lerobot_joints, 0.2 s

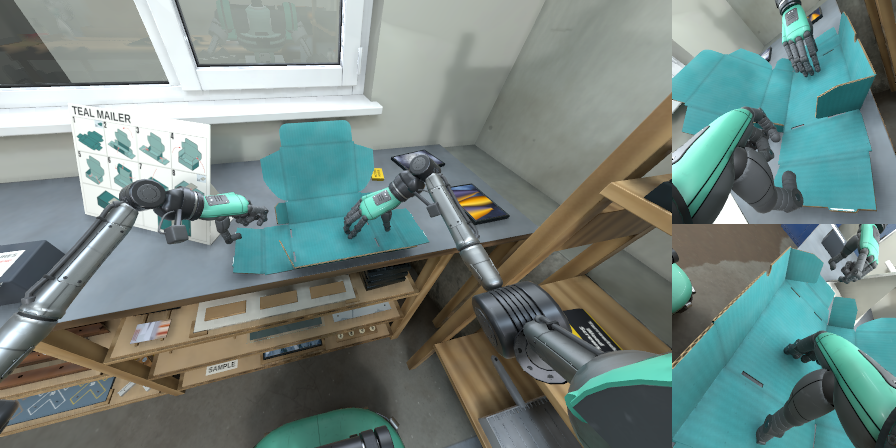R joints 44 23 -11 75 64 -97 -82, 558 -211 794, 11 2 -99, -4 100 2, 96, tips 15 -11 123, 21 103 125, 3 106 124, -13 106 122, -28 105 102. L joints 46 34 -32 92 76 -66 -39, 563 104 842, 10 -19 -98, -41 89 -21, 26, tips 17 -20 105, 16 -77 108, 6 -43 75, -10 -40 66, -21 -39 60. Torso joints 211. Base. Head -12 36. Camera 154 -18 1261, 68 -16 -71, -20 -98 3
{"right_j1.pos": 44.1, "right_j2.pos": 23.0, "right_j3.pos": -11.3, "right_j4.pos": 75.0, "right_j5.pos": 64.5, "right_j6.pos": -96.8, "right_j7.pos": -82.2, "right_grip.pos": 100, "right_thumb_x.pos": 14.5, "right_thumb_y.pos": -11.0, "right_thumb_z.pos": 123.3, "right_index_x.pos": 20.6, "right_index_y.pos": 102.8, "right_index_z.pos": 125.1, "right_middle_x.pos": 3.4, "right_middle_y.pos": 105.6, "right_middle_z.pos": 124.4, "right_ring_x.pos": -12.5, "right_ring_y.pos": 106.5, "right_ring_z.pos": 121.8, "right_little_x.pos": -28.0, "right_little_y.pos": 104.7, "right_little_z.pos": 102.0, "left_j1.pos": 45.6, "left_j2.pos": 34.4, "left_j3.pos": -32.2, "left_j4.pos": 91.9, "left_j5.pos": 75.9, "left_j6.pos": -66.2, "left_j7.pos": -38.8, "left_grip.pos": 27, "left_thumb_x.pos": 17.5, "left_thumb_y.pos": -19.7, "left_thumb_z.pos": 105.5, "left_index_x.pos": 16.1, "left_index_y.pos": -77.2, "left_index_z.pos": 107.6, "left_middle_x.pos": 6.1, "left_middle_y.pos": -43.3, "left_middle_z.pos": 74.6, "left_ring_x.pos": -9.9, "left_ring_y.pos": -40.1, "left_ring_z.pos": 66.3, "left_little_x.pos": -21.5, "left_little_y.pos": -39.2, "left_little_z.pos": 59.6, "t1.pos": 211.0, "forward.pos": 0.0, "left.pos": 0.0, "turn_left.pos": 0.0, "pan.pos": -11.6, "tilt.pos": 36.3}

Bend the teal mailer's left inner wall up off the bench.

{"right_j1.pos": 44.2, "right_j2.pos": 22.9, "right_j3.pos": -12.3, "right_j4.pos": 73.8, "right_j5.pos": 63.3, "right_j6.pos": -96.4, "right_j7.pos": -82.6, "right_grip.pos": 100, "right_thumb_x.pos": 15.4, "right_thumb_y.pos": -11.3, "right_thumb_z.pos": 123.3, "right_index_x.pos": 20.8, "right_index_y.pos": 105.3, "right_index_z.pos": 124.0, "right_middle_x.pos": 4.4, "right_middle_y.pos": 105.5, "right_middle_z.pos": 125.5, "right_ring_x.pos": -12.6, "right_ring_y.pos": 106.4, "right_ring_z.pos": 121.8, "right_little_x.pos": -28.0, "right_little_y.pos": 105.6, "right_little_z.pos": 101.6, "left_j1.pos": 45.2, "left_j2.pos": 35.8, "left_j3.pos": -32.5, "left_j4.pos": 89.5, "left_j5.pos": 76.1, "left_j6.pos": -67.4, "left_j7.pos": -41.3, "left_grip.pos": 29, "left_thumb_x.pos": 16.5, "left_thumb_y.pos": -16.9, "left_thumb_z.pos": 106.4, "left_index_x.pos": 16.1, "left_index_y.pos": -77.3, "left_index_z.pos": 107.6, "left_middle_x.pos": 6.6, "left_middle_y.pos": -43.9, "left_middle_z.pos": 74.5, "left_ring_x.pos": -9.9, "left_ring_y.pos": -40.1, "left_ring_z.pos": 66.4, "left_little_x.pos": -21.2, "left_little_y.pos": -39.2, "left_little_z.pos": 60.0, "t1.pos": 210.5, "forward.pos": 0.0, "left.pos": 0.1, "turn_left.pos": 0.0, "pan.pos": -11.5, "tilt.pos": 36.3}
